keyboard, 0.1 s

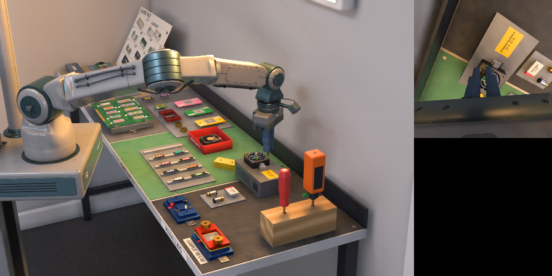R 157 826 1770, -1 100 0, -52 0 -86, 8. Base. Camera 943, -1 41 91, 100 3 0

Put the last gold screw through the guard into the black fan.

> f1 x3
